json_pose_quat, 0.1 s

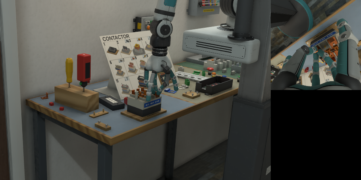R 229 266 98, 1 -1 -100, 100 2 1, 4, tips 0 -7 146, 89 -29 145, 7 10 145, -6 10 145, -89 -29 145. Base. Camera -649 1371 548, 64 -71 -30, -73 -68 4
{"arm": {"position": [0.229, 0.266, 0.098], "rotation": [0.008, 0.699, 0.715, 0.000], "gripper": 0.004, "thumb": [0.000, -0.007, 0.146], "index": [0.089, -0.029, 0.145], "middle": [0.007, 0.010, 0.145], "ring": [-0.006, 0.010, 0.145], "little": [-0.089, -0.029, 0.145]}, "base": [0.000, 0.000, 0.000]}

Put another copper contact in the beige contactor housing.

{"arm": {"gripper": 0.000, "thumb": [0.000, -0.006, 0.145], "middle": [0.006, 0.009, 0.145], "ring": [-0.006, 0.009, 0.144], "little": [-0.090, -0.029, 0.145]}}
